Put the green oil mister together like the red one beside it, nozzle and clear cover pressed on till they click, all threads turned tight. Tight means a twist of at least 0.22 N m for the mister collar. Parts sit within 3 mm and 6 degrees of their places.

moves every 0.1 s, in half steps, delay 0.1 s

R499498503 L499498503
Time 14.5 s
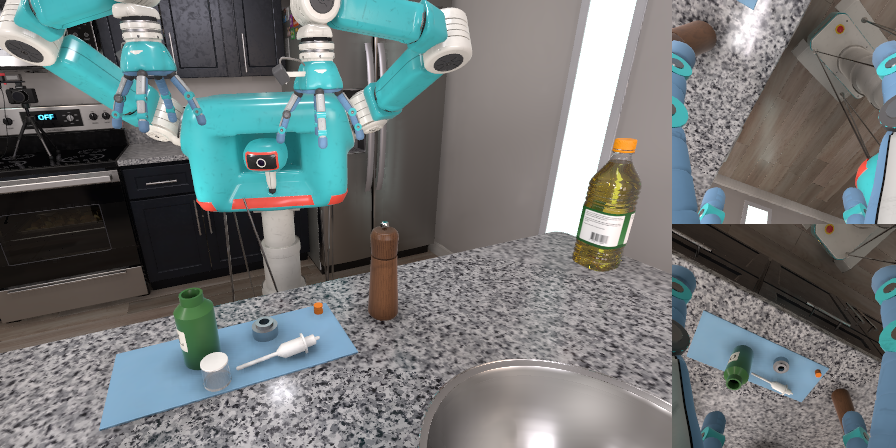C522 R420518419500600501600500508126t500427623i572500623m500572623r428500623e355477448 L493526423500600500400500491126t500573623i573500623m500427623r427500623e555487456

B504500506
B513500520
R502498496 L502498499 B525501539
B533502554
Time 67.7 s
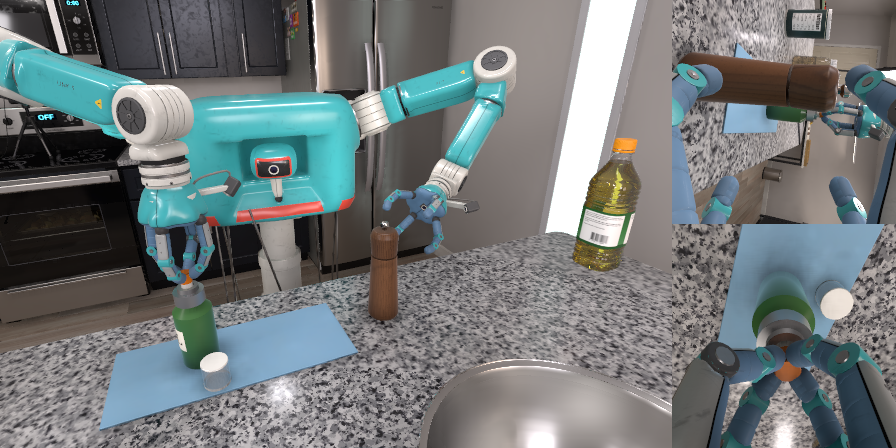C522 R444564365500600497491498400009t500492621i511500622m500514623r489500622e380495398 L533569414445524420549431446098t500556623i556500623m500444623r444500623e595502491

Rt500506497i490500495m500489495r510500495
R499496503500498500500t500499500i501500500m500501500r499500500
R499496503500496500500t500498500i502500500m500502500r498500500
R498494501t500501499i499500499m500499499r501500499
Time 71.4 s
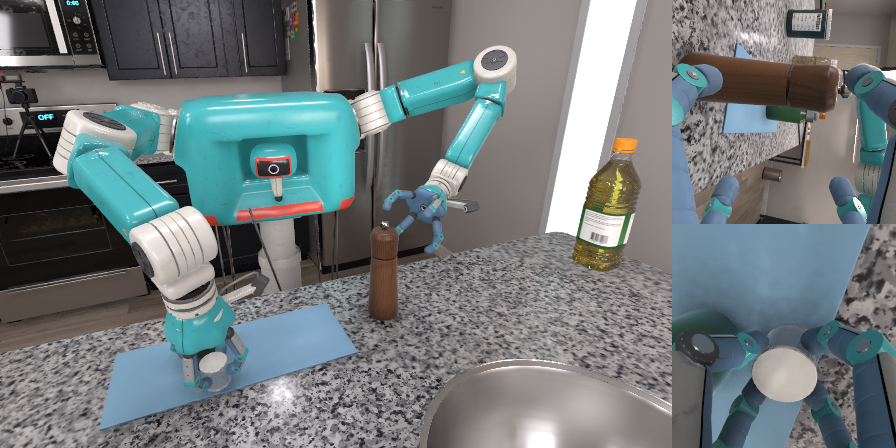C522 R453595352498597522483522404031t500479622i523500623m500523622r479500623e407524392 L533570414445524420549431446098t500556623i556500623m500444623r444500623e595502491

R499432487
R502410483
R502396480
R502394480
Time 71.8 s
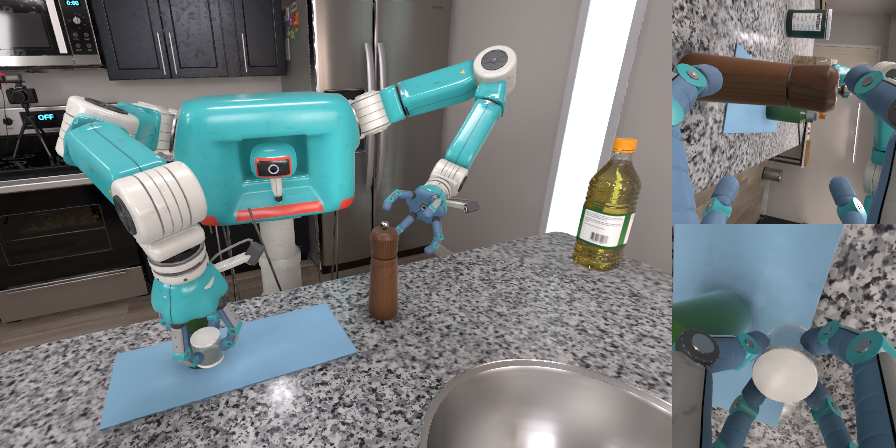C522 R454580348498598522483521404031t500479622i523500623m500523622r479500623e409519393 L533569414445524420549431446098t500556623i556500623m500444623r444500623e595502491

R498394488
R493398495
R487428510e490452506
R486462524498500501500e442448496
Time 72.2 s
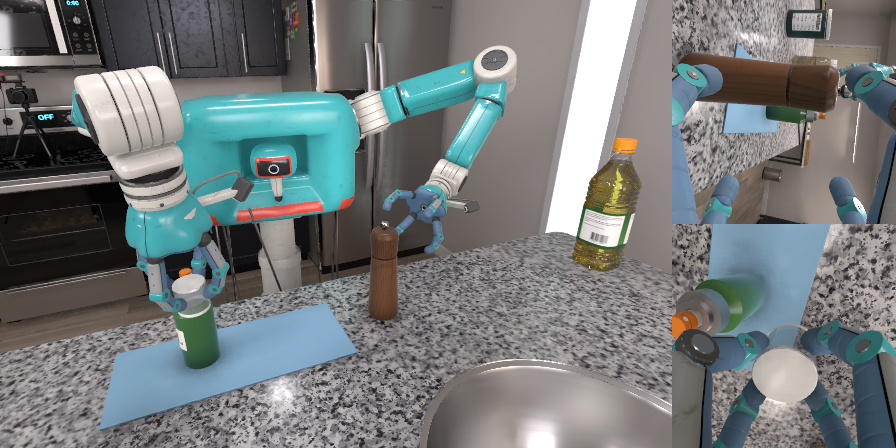C522 R453558346499598522483521404031t500479622i523500623m500523622r479500623e417512396 L533570414445524420549431446098t500556623i556500623m500444623r444500623e595502491

R481480532498500501500
R484480532497500499500
R484480532497500499500
R481480539497500499500
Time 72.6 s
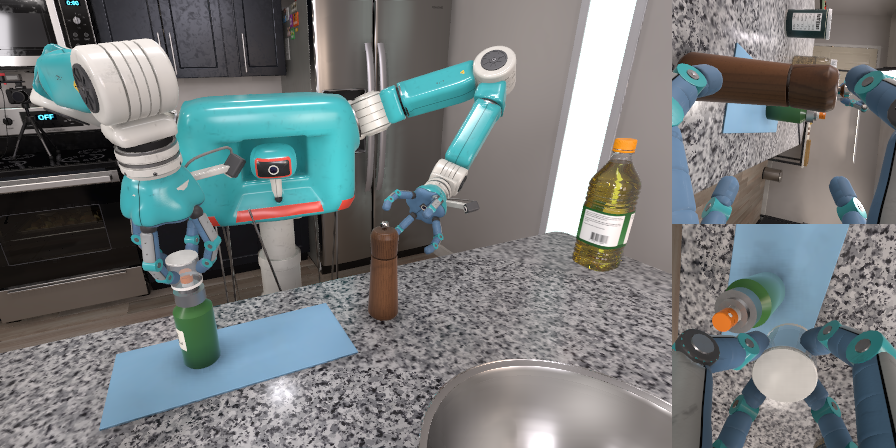C522 R450554352498598520483520403031t500479622i523500623m500523622r479500623e404502395 L533569414445524420549431446098t500556623i556500623m500444623r444500623e595502491

R470482556496500500500
R468490564495500499500
R478508547e448480509
R491518524
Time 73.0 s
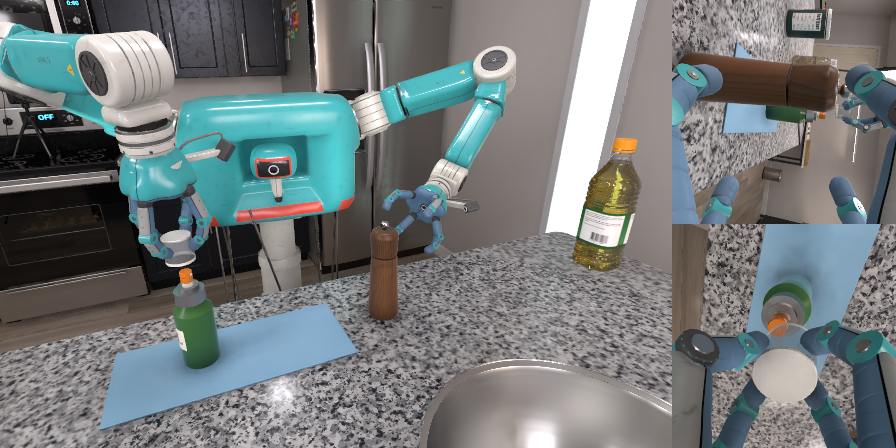C522 R444552363499599517483516403031t500479622i523500623m500523622r479500623e388495397 L533569414445524420549431446098t500556623i556500623m500444623r444500623e595502491

R498512508
hold
hold
hold
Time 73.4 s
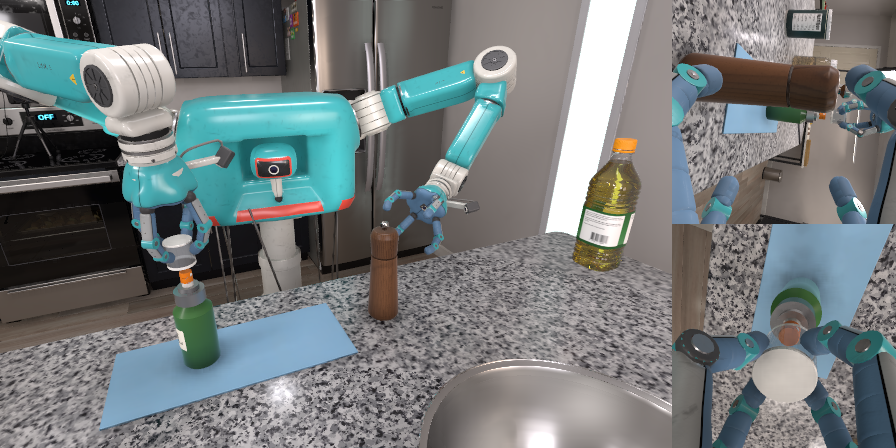C522 R444554364499599517483517403031t500479622i523500623m500523622r479500623e385494397 L533570413445524420549431446098t500556623i556500623m500444623r444500623e595502491

R500510507496500500500
R499524510493500500500
R498530508495500499500
R500530504497500499500
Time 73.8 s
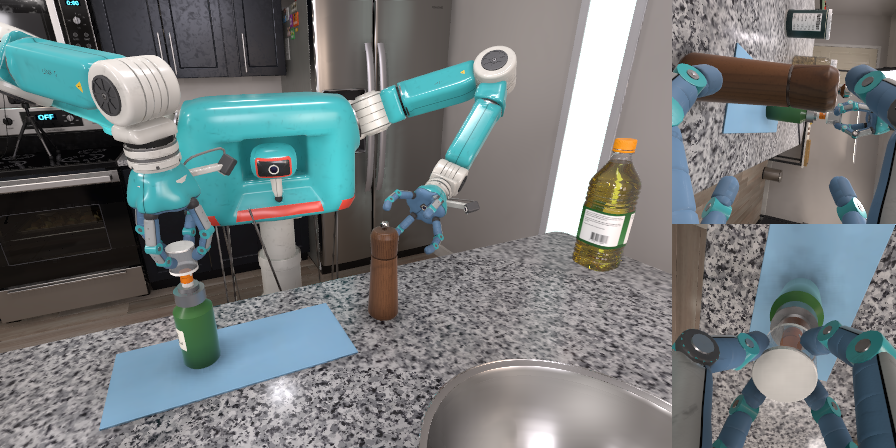C522 R443558365499599514483514402031t500479622i523500623m500523622r479500623e384494397 L533570414445524420549431446098t500556623i556500623m500444623r444500623e595502491

R501528502t500523487i465501476m501466477r534501476
R501526502
R499522503
R498520501i465501476m501466477r534501476
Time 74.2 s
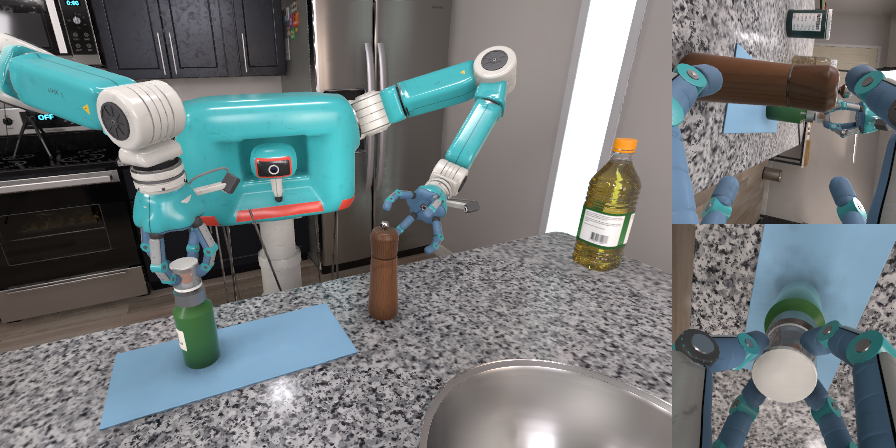C522 R444564365499599513483513402031t500479622i523500622m500523622r479500623e383497396 L533570414445524420549431446098t500556623i556500623m500444623r444500623e595502491

R498522501i465501477m501466478r534501477
R498530504i465501477m501466478r534501477
Rt500524486
R497524502
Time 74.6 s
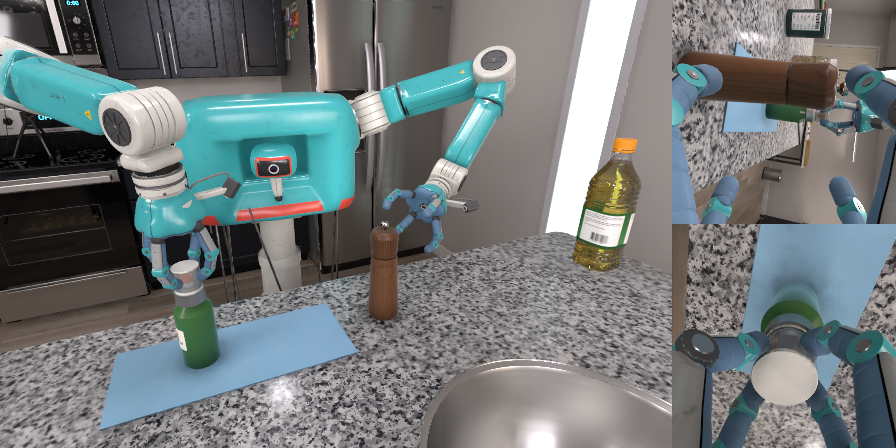C522 R444565365500599512483512402031t500479622i523500622m500523622r479500622e383498396 L533569414445524420549431446098t500556623i556500623m500444623r444500623e595502491

R498514504
R498504504
R498494504e502492503
R498486504
R498486504
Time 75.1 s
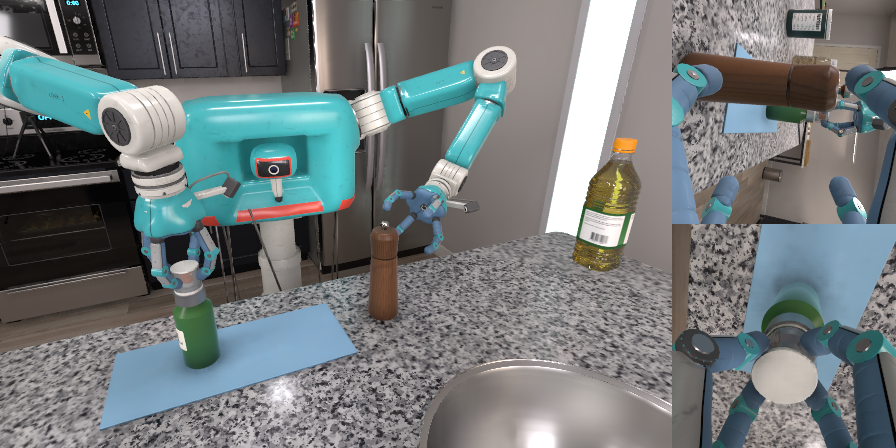C522 R444565365499599513483513402031t500479622i523500622m500523622r479500622e383498396 L533570414445524420549431446098t500556623i556500623m500444623r444500623e595502491

hold
hold
hold
hold
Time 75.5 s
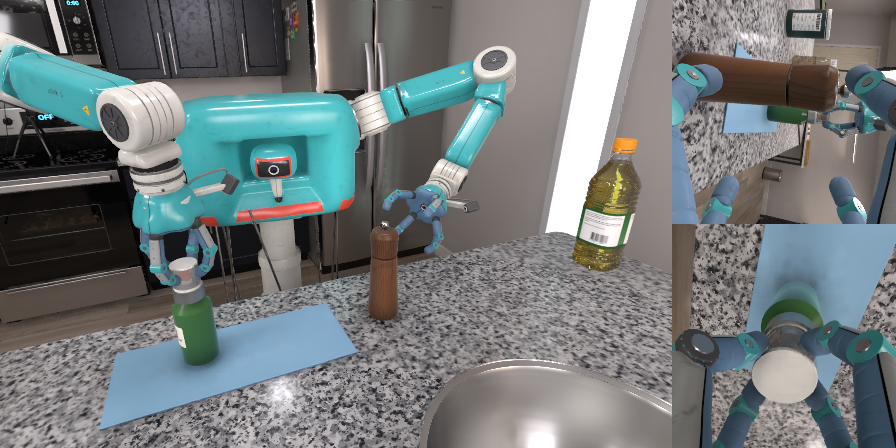C522 R443564366499599513483513402031t500479622i523500622m500523622r479500622e383497396 L533569414445524420549431446098t500556623i556500623m500444623r444500623e595502491

hold
hold
R501500502
R501502502t500519490i472500485m500473485r527500484
R499502503t500507497i490500496m500490496r510500496
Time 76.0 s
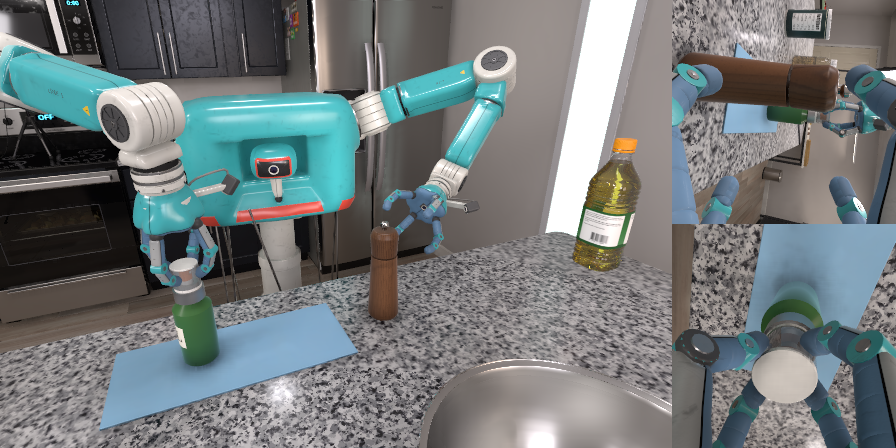C522 R444564365499599513483513402031t500479622i523500622m500523622r479500622e384497396 L533569414445524420549431446098t500556623i556500623m500444623r444500623e595502491

R498498501500498500500t500499500i501500500m500501500r499500500
Rt500498500i502500500m500502500r498500500
R499494503500498500500t500500499i499500500m500499500r501500500
R499476503t500499500i500500499m500500499r500500499
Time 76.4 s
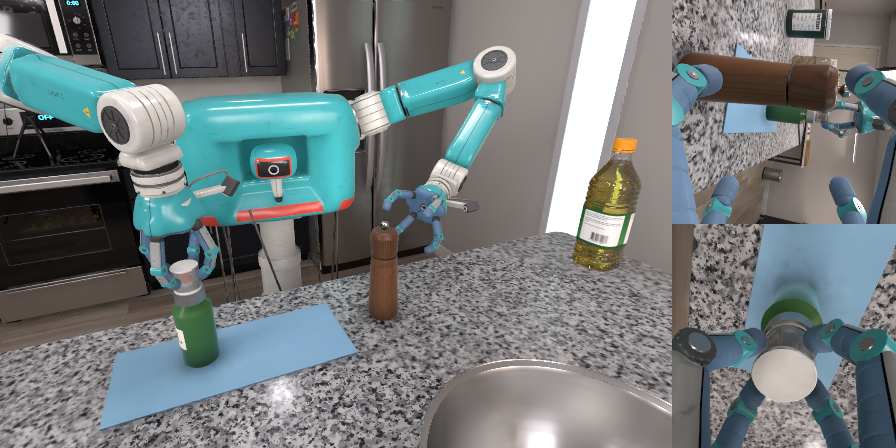C522 R443565365499599513484513402036t500476623i525500623m500526623r476500623e384497396 L533569414445524420549431446098t500556623i556500623m500444623r444500623e595502491

R497456502t500494500i506500500m500506500r493500500
R489438504t500486500i513500500m500513500r485500500
R473432509500498500500t500489500i511500500m500511500r487500500
R443438514m500506500r493500500e449468524
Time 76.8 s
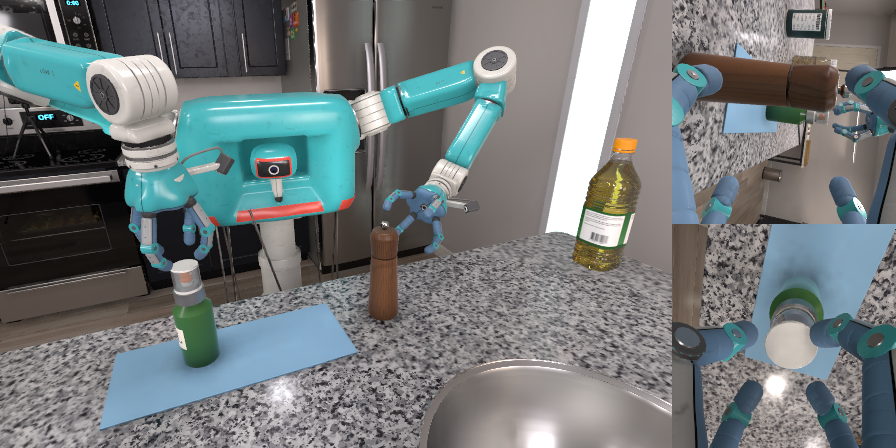C522 R443557366499599513484513402048t500469623i530500623m500530623r470500623e382494398 L533570414445524420549431446098t500556623i556500623m500444623r444500623e595502491

R419450519500500500500i502500500e427472530
R411460521e421482531
R419466519e428488532
R442474515
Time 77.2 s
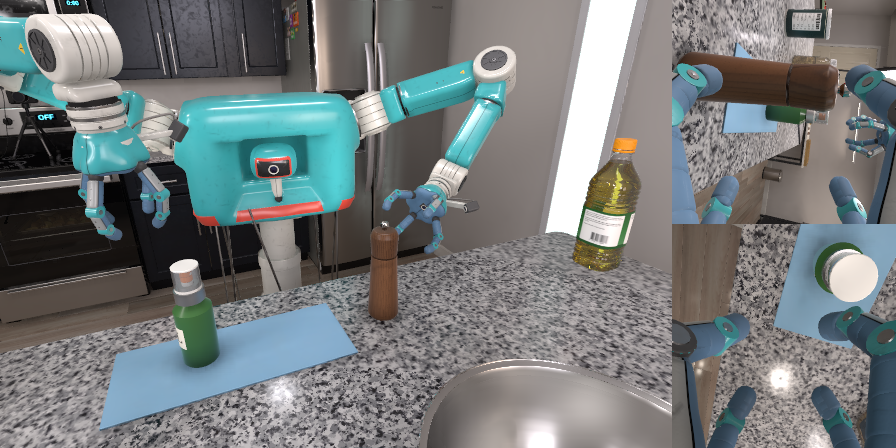C522 R425545369499599513485513402060t500463623i537500623m500536623r463500623e368489404 L533569414445524420549431446098t500556623i556500623m500444623r444500623e595502491

R462482510
R482490505
hold
hold
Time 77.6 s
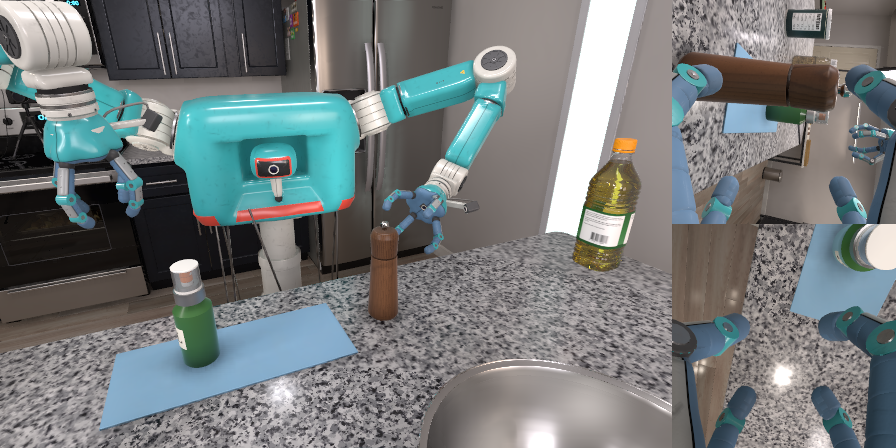C522 R418542371499599513485513402060t500463623i537500623m500536623r463500623e360488407 L533569414445524420549431446098t500556623i556500623m500444623r444500623e595502491

hold
hold
hold
hold
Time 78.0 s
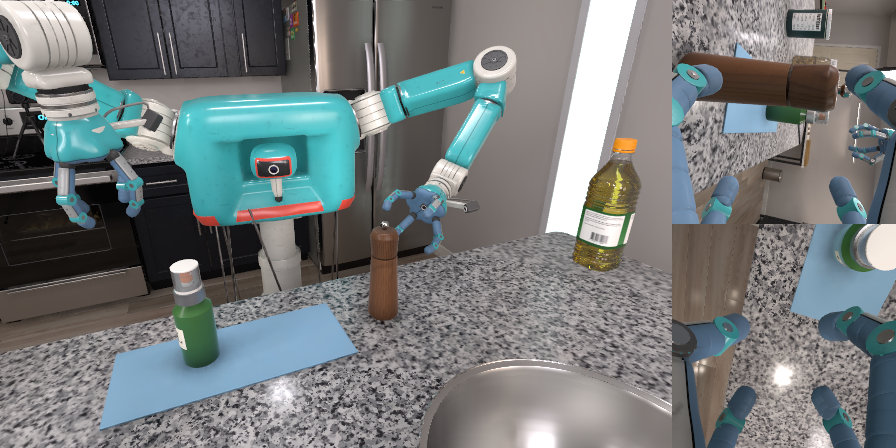C522 R418542371499599513485513402060t500463623i537500623m500536623r463500623e361488407 L533570414445524420549431446098t500556623i556500623m500444623r444500623e595502491

hold
hold
hold
hold
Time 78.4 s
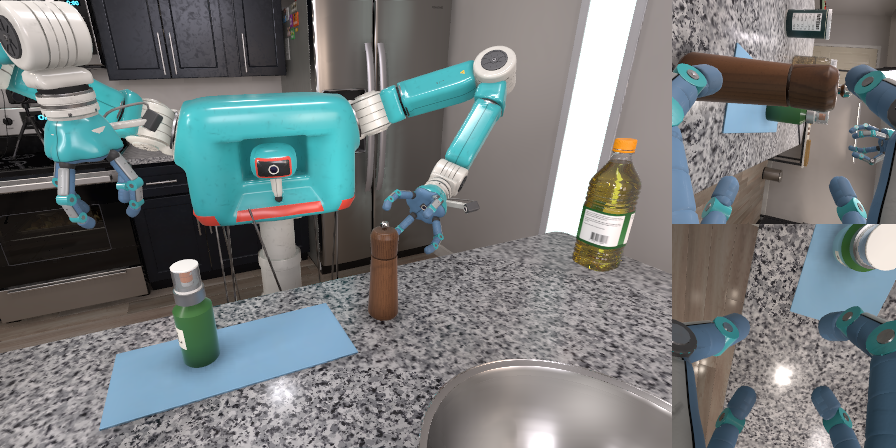C522 R418542371499599513485513402060t500463623i537500623m500536623r463500623e361488407 L533569414445524420549431446098t500556623i556500623m500444623r444500623e595502491

done
